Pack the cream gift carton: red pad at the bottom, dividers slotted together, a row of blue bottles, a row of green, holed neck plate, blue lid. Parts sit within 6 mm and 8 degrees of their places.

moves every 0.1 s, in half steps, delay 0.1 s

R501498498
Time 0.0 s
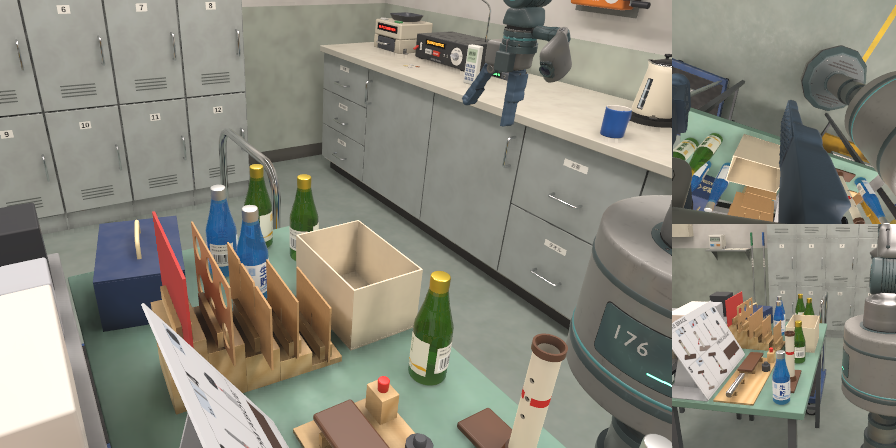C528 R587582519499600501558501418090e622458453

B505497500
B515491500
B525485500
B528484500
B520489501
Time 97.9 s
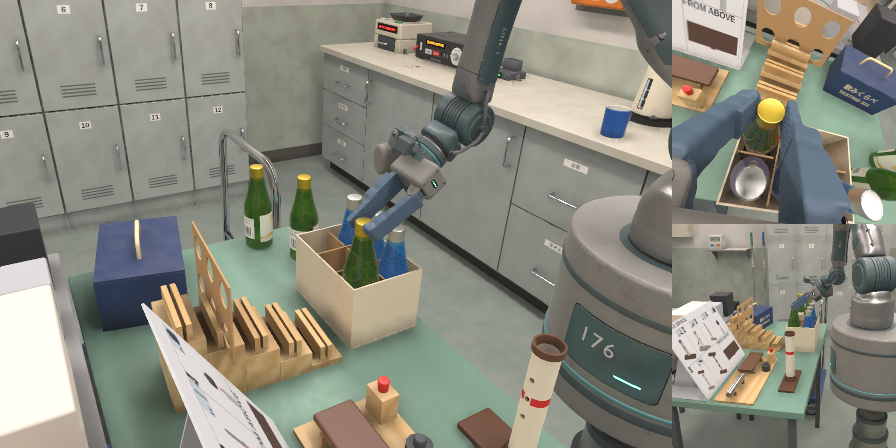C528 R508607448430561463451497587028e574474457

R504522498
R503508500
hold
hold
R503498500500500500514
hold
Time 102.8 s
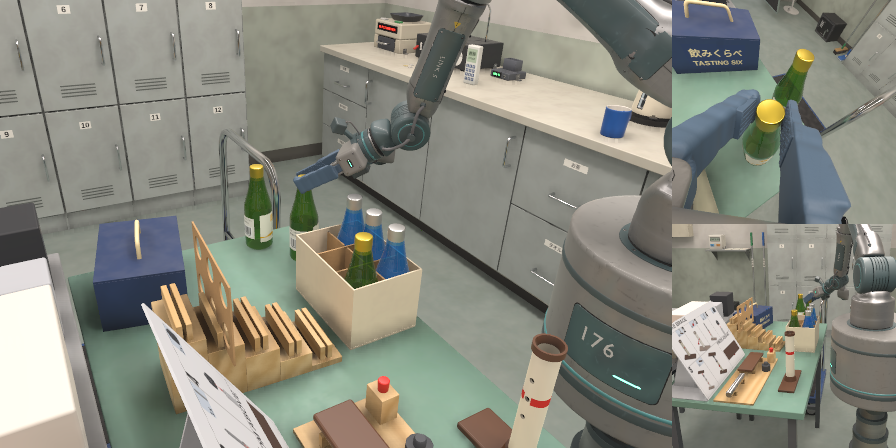C528 R483614515417553518520499598029e567494475

R502450497498496499500
R501418491499490502500
R503400480498482503500
R502394467496474502500
R504396454497472500500
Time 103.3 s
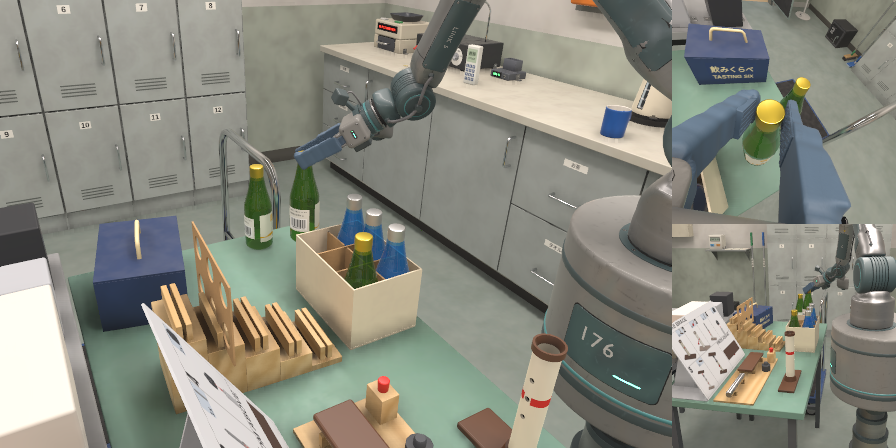C528 R483597512416554508510501600029e573484471

R508404439499468502500
R511414424498464503500
R515434415495462504500
R522454409494462501500
R531478404494462501500
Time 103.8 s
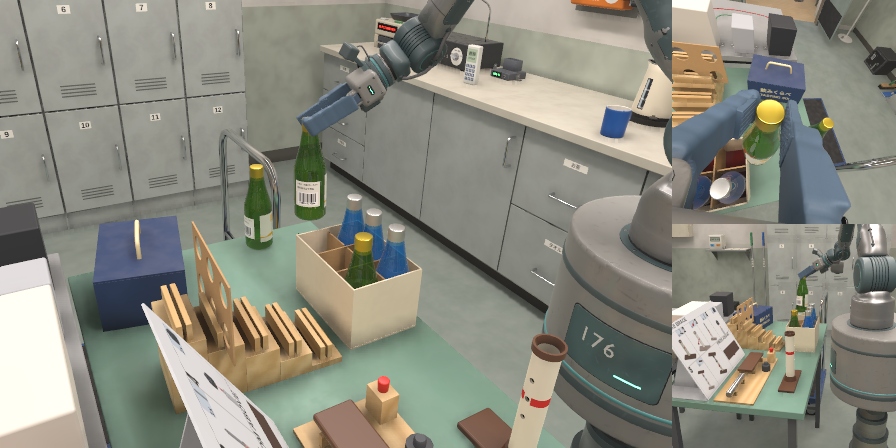C528 R485576493419554480479504598028e583471462

R538494401496462502500
R543508407496464502500
R543514417496468499500
R539514437496476499500
R529508457497484500500
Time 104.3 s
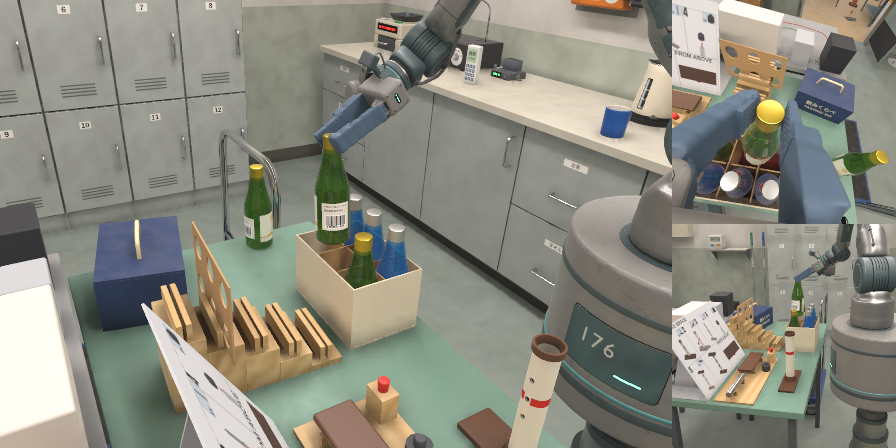C528 R495578470429554454450507586028e584469458

R518502479
hold
hold
hold
R503498500497500500500
R503500500496500499500
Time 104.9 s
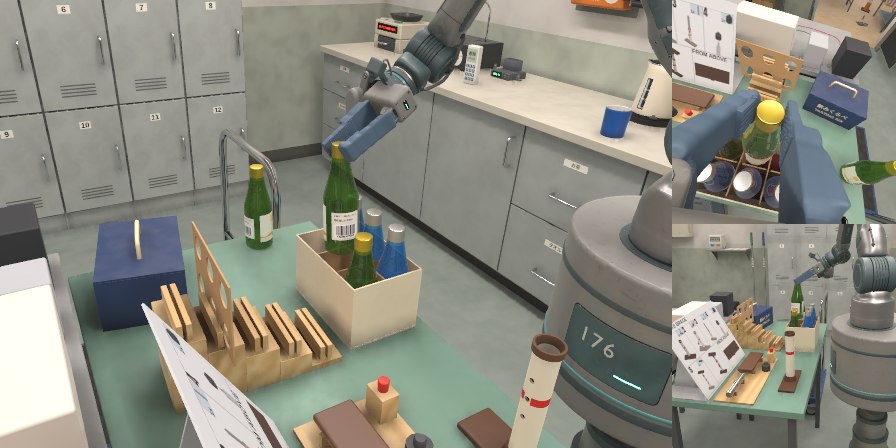C528 R497579466431554451446507584028e584469458

R503506500497500498500
R504512501
R504514498
R504510498
R500506497
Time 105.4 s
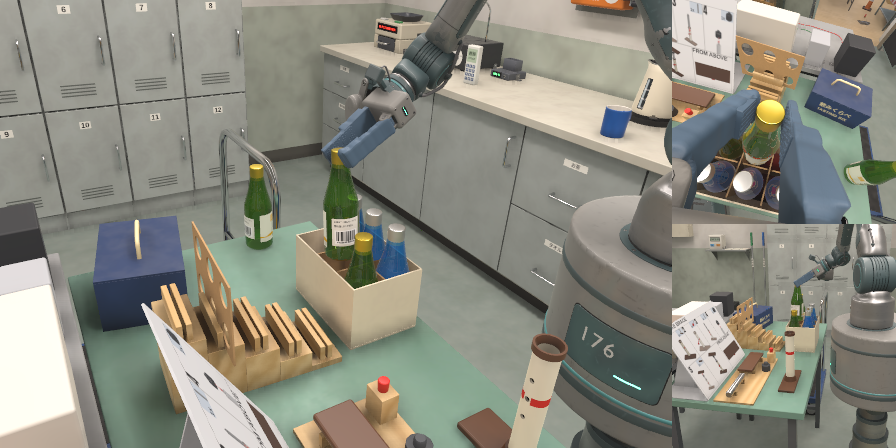C528 R497583466432553450446509584028e582471460

R497502498
R497502500
R500504503
R502506504
R503508500
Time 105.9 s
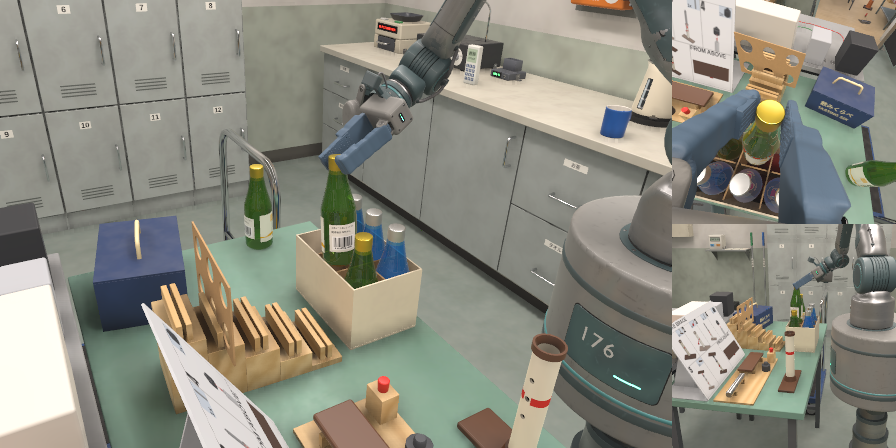C528 R496585466432554450446509583028e580473461

R509514491503500502500
R515520483508500506500
R517532480510500507500
R516542482509500504500
R511556488506500502500
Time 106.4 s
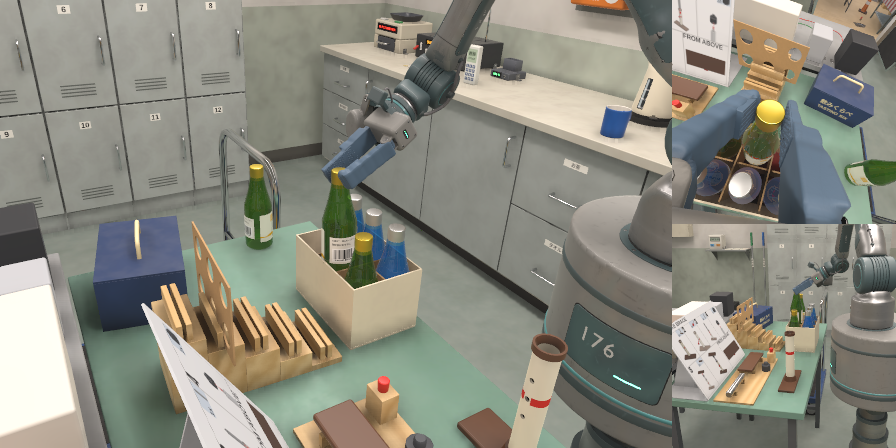C528 R498592463430554453446502584028e578474462

R508566496
R504564501
R504554501
R506536499
R504522498
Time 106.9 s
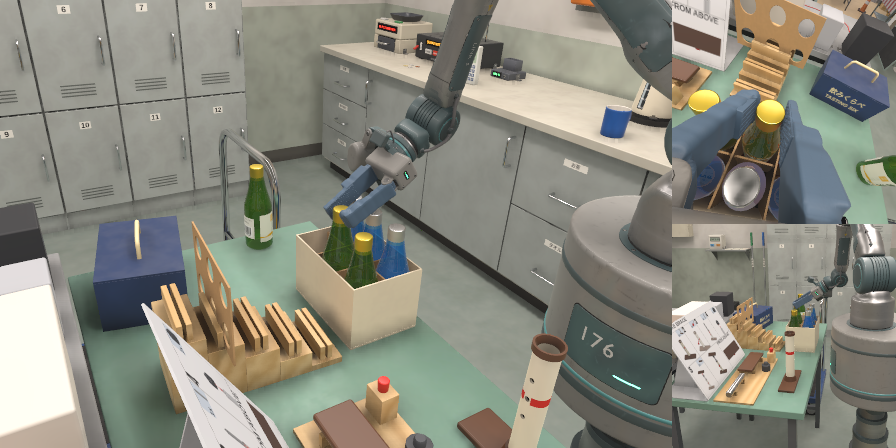C528 R499609462429554455446499584028e570485469

R503508500
hold
hold
R503500500500500500513
hold
hold
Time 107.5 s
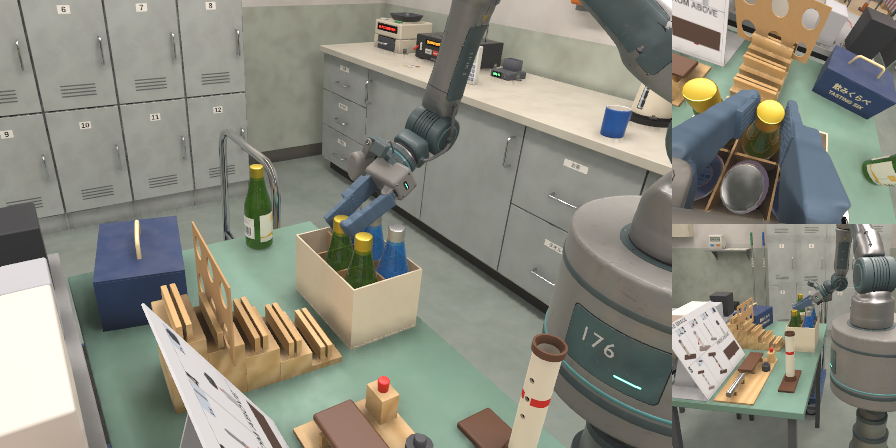C528 R499612462429554455446499584028e569488470

hold
hold
hold
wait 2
R505484506502500501500
R509466514
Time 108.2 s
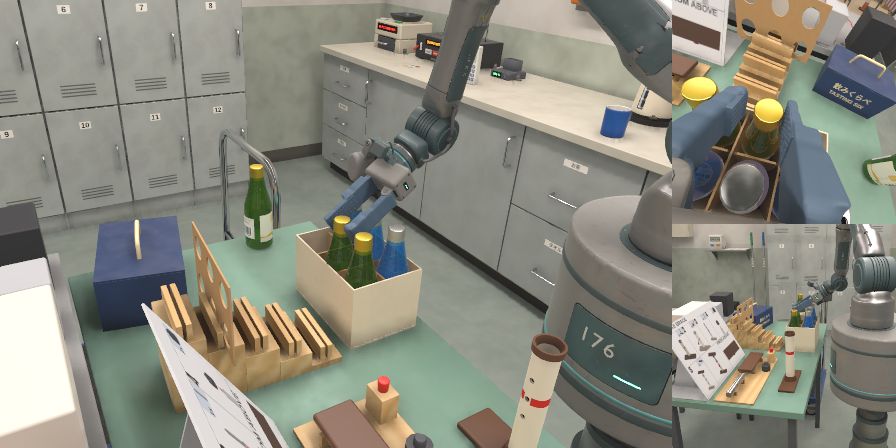C528 R499612462429554455446499584042e568488470

R515448523503504500500
R515438533500512500500
R494446555500522500500
R471462578500530500500
R454478590499532502500
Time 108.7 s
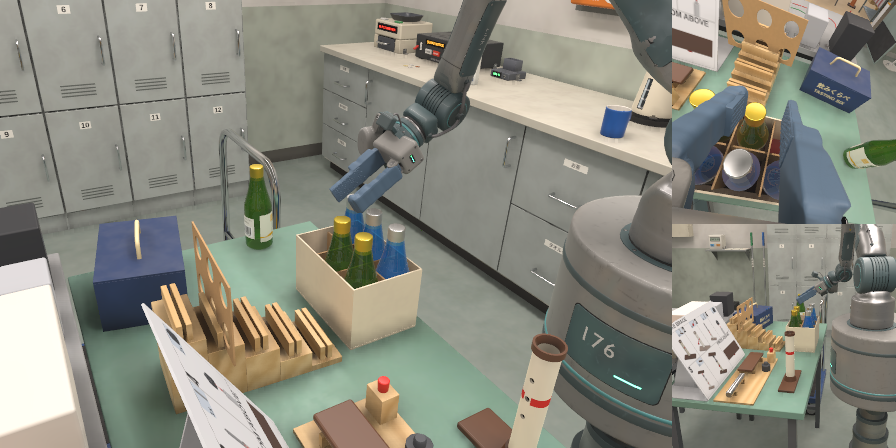C528 R500600471425554462454498589042e577479467

R450488592499532502500
R448496591502534501500
R447500590502534501500
R447506590500532503500
R448510591500532503500
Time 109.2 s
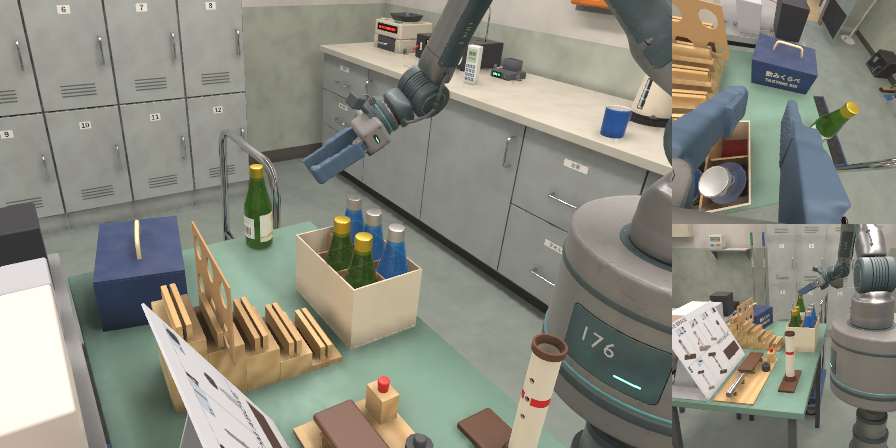C528 R486598495417554485482499598042e575482470

R450508592502532501500
R450506589502530501500
R453506582500528500500
R460506572500524500500
R470502555502516501500
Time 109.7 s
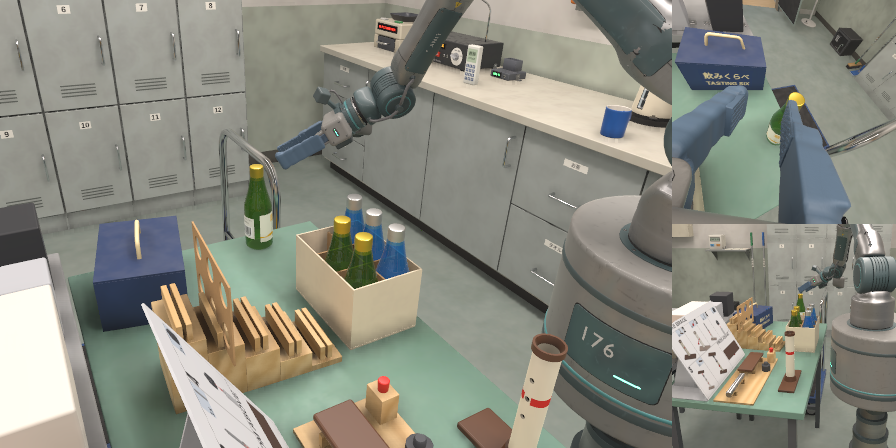C528 R472600519415553508509500600042e569490474

R481502536502512501500
R493500517
hold
hold
hold
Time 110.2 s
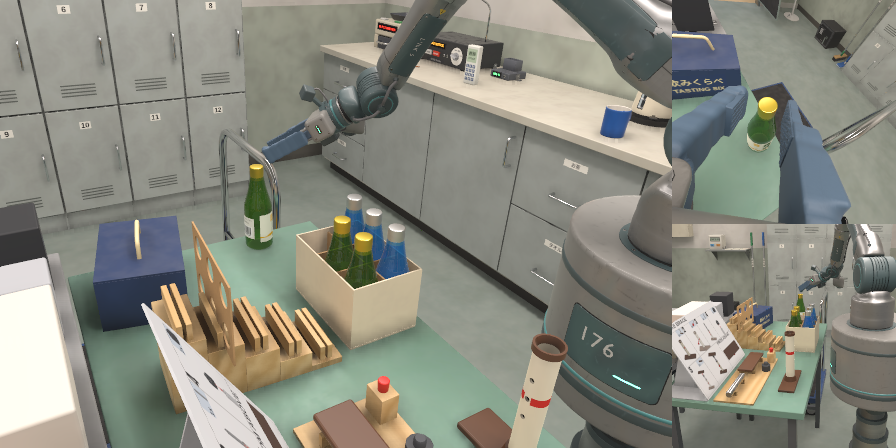C528 R467601528416553515518499598042e566494475

R490514500
R479532502
R470546503
R468546504
R470534500
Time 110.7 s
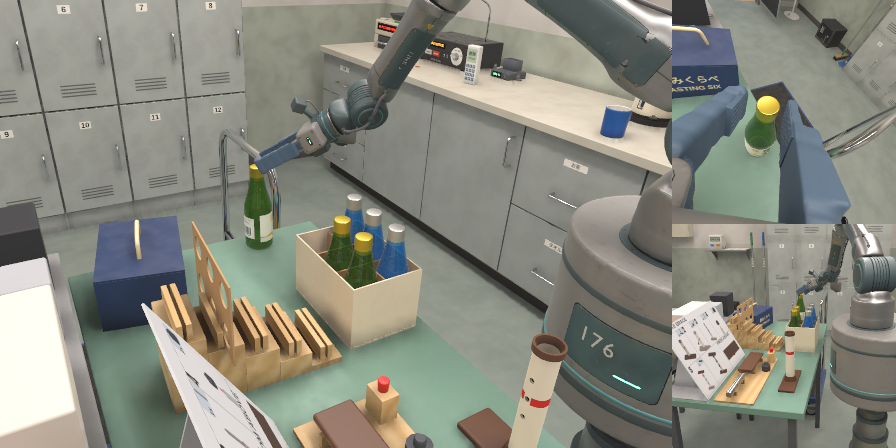C528 R462609528416553515518499598042e562500477

R477520498
R488506499
R498500499
hold
hold
R503496500500500500460
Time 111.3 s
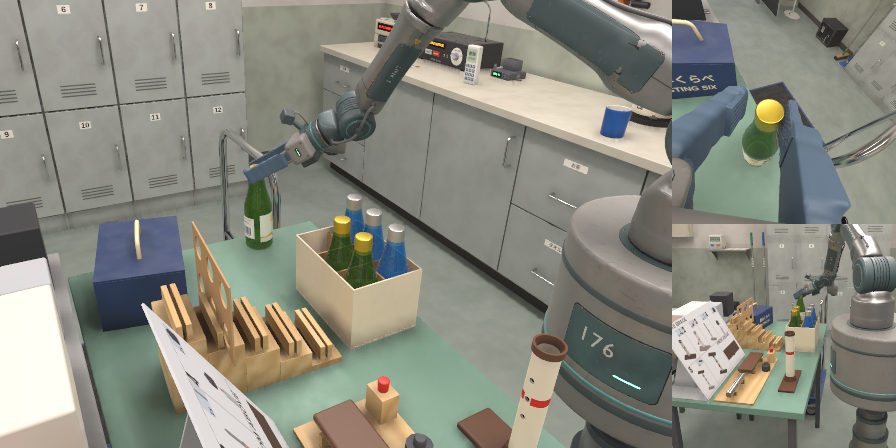C528 R457613528416553515518499598042e558507477

R503496500500500500460
R503496500499500502460
hold
hold
hold
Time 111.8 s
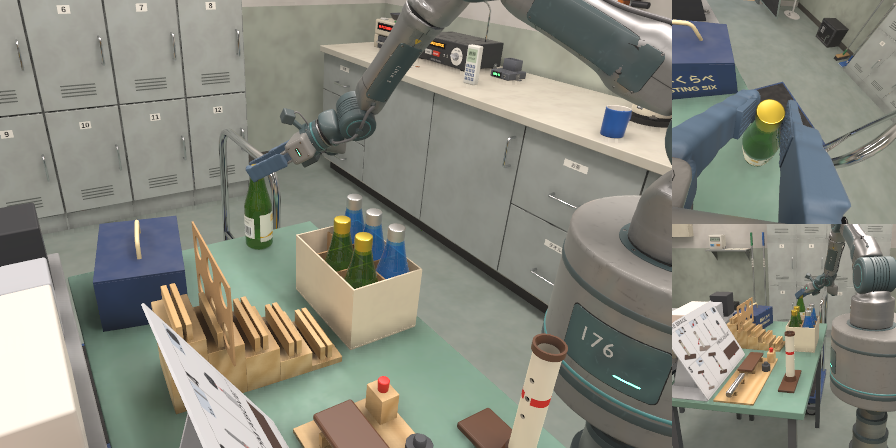C528 R457613528416552515518499598029e558507477

R504476495500498500500
R507454490500494500500
R519430474500486503500
R535420456500480503500
R544420440502476501500
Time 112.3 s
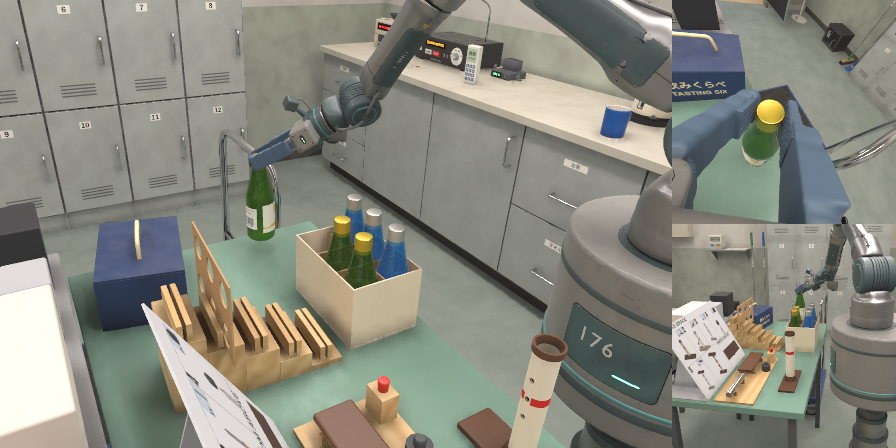C528 R459604524415553510511499599029e561501476

R546422430502474501500
R547426428499472502500
R549426429499470502500
R551430426502470501500
R555436421502470501500
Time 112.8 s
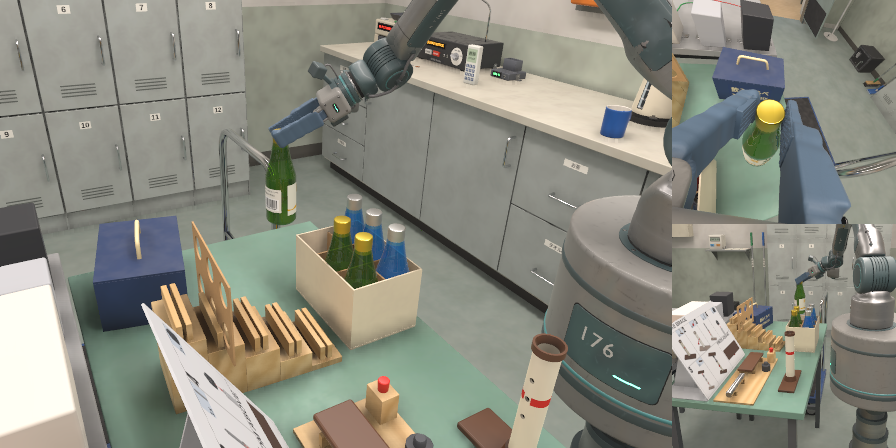C528 R472585506416553489486499599029e573483469

R557452415499468502500
R561468413499468502500
R559486416500470503500
R553498425500474503500
R540506442499480502500
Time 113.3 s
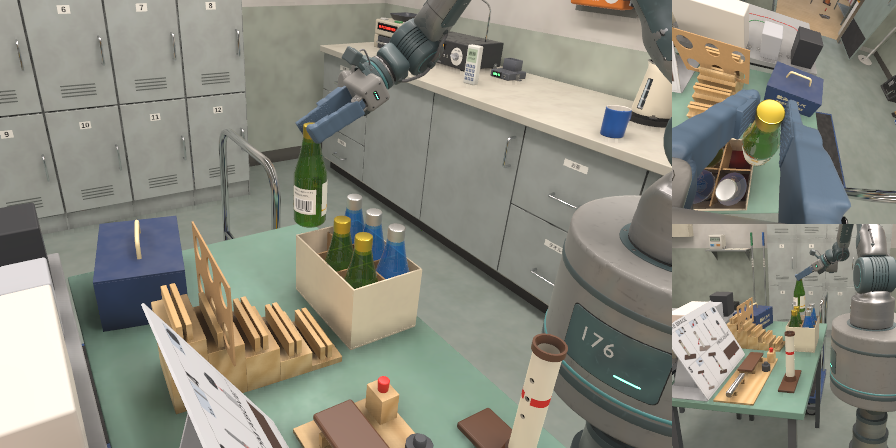C528 R486577484421553467460497592029e582472462

R528506461500486500500
R517502480
hold
hold
hold
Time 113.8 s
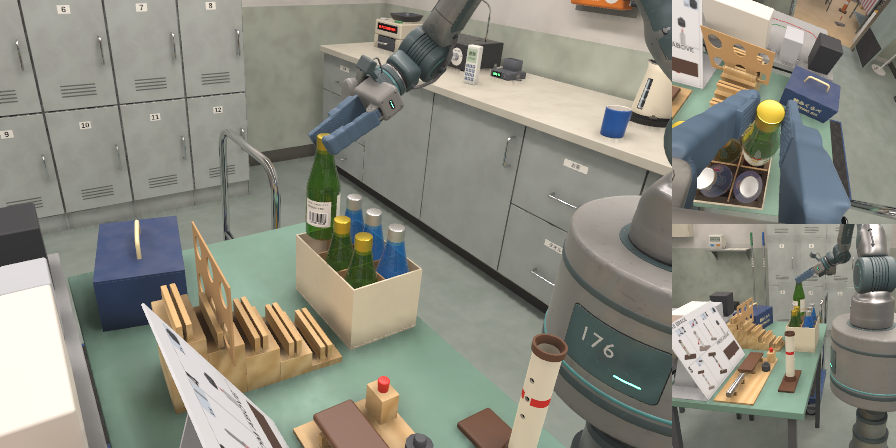C528 R491579477424553461453497588029e583471461

R504496501497500500500
R506498499497500498500
R506504499
R503508500
R503510500499500502500
R503508500
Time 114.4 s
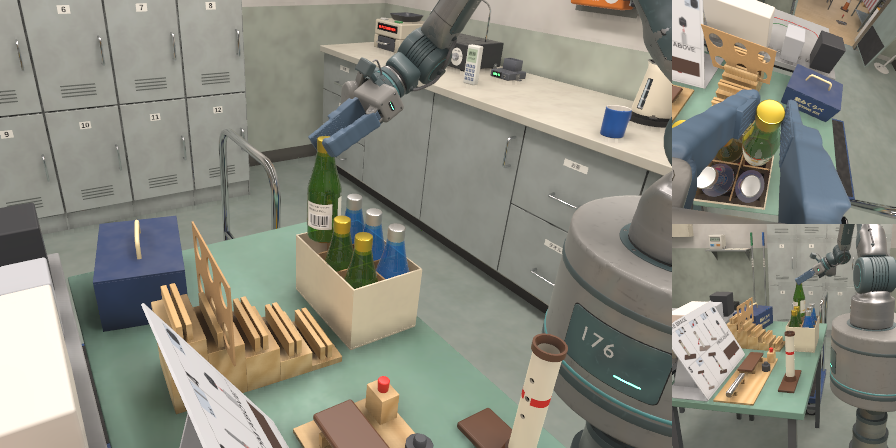C528 R491581477425553461453499588029e582472462

R500504500
R496502499
R496504499
R500508500
R503516500
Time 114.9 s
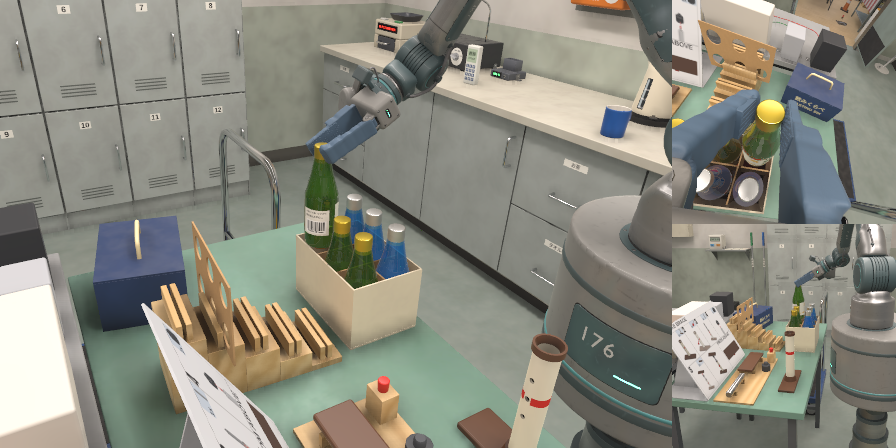C528 R490584477425553460453499588029e580474463

R506528499
R507538500
R507548500
R506560499
R504568501
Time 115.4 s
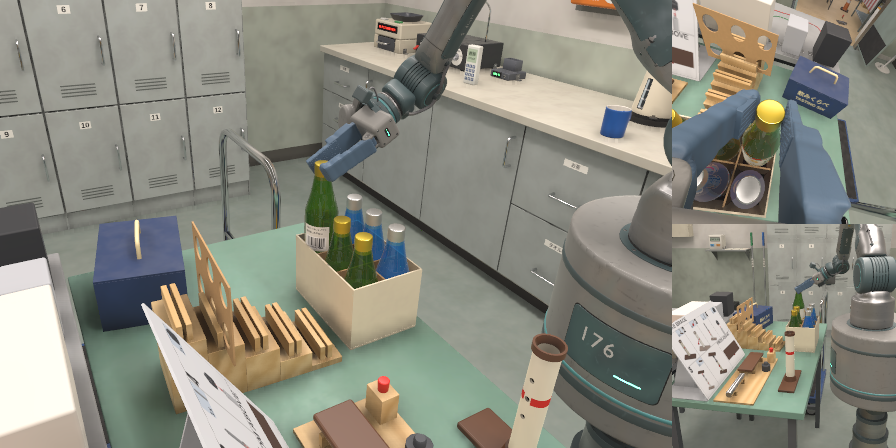C528 R490594478425552460453499588029e576479467

R504564501
R506552499
R506536499
R504522498
R504508498
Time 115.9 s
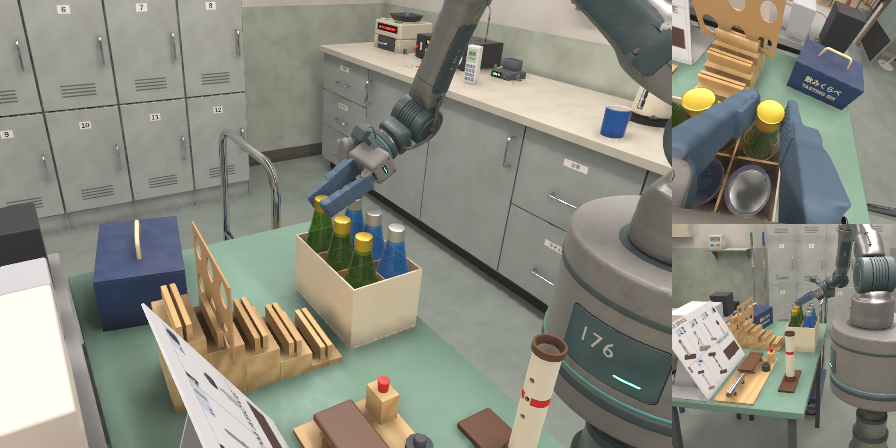C528 R491610478425552460453499588029e569491474

hold
R504496501
hold
R503498500500500500513
hold
